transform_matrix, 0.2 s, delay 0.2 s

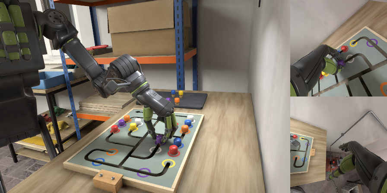R 511 10 312, 0 0 -100, 100 0 0, 96, tips 15 -12 123, 21 106 124, 4 106 125, -13 107 122, -28 104 102. L 557 300 39, -1 0 -100, -89 -45 1, 16, tips 14 -30 125, 24 -61 125, 6 -62 126, -10 -43 56, -22 -42 51. Base. Camera 945 -40 329, -75 58 -31, 63 77 -8
right matrix: 0.001 1.000 -0.002 0.511 1.000 -0.001 -0.002 0.010 -0.002 -0.002 -1.000 0.312; gripper: 0.096; thumb: 0.015 -0.012 0.123; index: 0.021 0.106 0.124; middle: 0.004 0.106 0.125; ring: -0.013 0.107 0.122; little: -0.028 0.104 0.102
left matrix: 0.448 -0.894 -0.009 0.557 -0.894 -0.448 0.001 0.300 -0.005 0.008 -1.000 0.039; gripper: 0.016; thumb: 0.014 -0.030 0.125; index: 0.024 -0.061 0.125; middle: 0.006 -0.062 0.126; ring: -0.010 -0.043 0.056; little: -0.022 -0.042 0.051
base: 0.000 0.000 0.000

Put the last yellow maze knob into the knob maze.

right matrix: 0.000 1.000 -0.002 0.511 1.000 0.000 -0.002 0.010 -0.002 -0.002 -1.000 0.312
left matrix: 0.497 -0.868 -0.006 0.526 -0.868 -0.497 0.001 0.348 -0.004 0.005 -1.000 0.069; gripper: 0.039; thumb: 0.014 -0.020 0.125; index: 0.024 -0.073 0.125; middle: 0.006 -0.074 0.126; ring: -0.010 -0.043 0.060; little: -0.022 -0.041 0.055
